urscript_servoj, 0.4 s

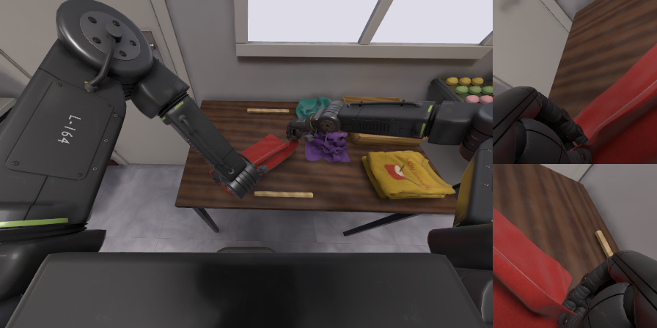R joints 95 48 -122 96 77 -25 20, 561 -184 852, 0 0 -100, 79 61 0, 0, tips 14 34 103, 17 46 105, 4 44 104, -10 41 103, -23 43 92. L joints 109 1 -135 126 66 -79 165, 377 60 854, 0 0 -100, -81 -59 0, 0, tips 13 -35 103, 18 -46 105, 3 -46 105, -11 -41 103, -23 -42 92. Torso joints 707. Base. Head 0 58. Camera 123 -1 1362, 53 0 -85, 0 -100 0
servoj([1.6535, 0.8322, -2.1294, 1.6769, 1.3373, -0.4437, 0.3486]) # right
rq_move(255) # right
set_thumb([0.014, 0.034, 0.103]) # right
set_index([0.017, 0.046, 0.105]) # right
set_middle([0.004, 0.044, 0.104]) # right
set_ring([-0.010, 0.041, 0.103]) # right
set_little([-0.023, 0.043, 0.092]) # right
servoj([1.8990, 0.0168, -2.3553, 2.1988, 1.1434, -1.3767, 2.8743]) # left
rq_move(255) # left
set_thumb([0.013, -0.035, 0.103]) # left
set_index([0.018, -0.046, 0.105]) # left
set_middle([0.003, -0.046, 0.105]) # left
set_ring([-0.011, -0.041, 0.103]) # left
set_little([-0.023, -0.042, 0.092]) # left
set_torso([0.707])
set_base([0.000, 0.000, 0.0000])
set_head([0.0017, 1.0109])

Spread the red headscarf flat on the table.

servoj([1.5597, 0.6938, -2.1048, 1.4917, 1.3937, -0.3946, 0.2986]) # right
set_thumb([0.014, 0.043, 0.100]) # right
set_index([0.017, 0.038, 0.102]) # right
set_middle([0.003, 0.043, 0.103]) # right
servoj([1.8385, 0.0767, -2.4511, 2.1122, 1.0300, -1.3084, 2.8173]) # left
set_thumb([0.014, -0.046, 0.099]) # left
set_index([0.017, -0.038, 0.102]) # left
set_middle([0.004, -0.042, 0.104]) # left
set_base([0.000, 0.000, -0.0001])
set_head([0.0030, 1.0097])
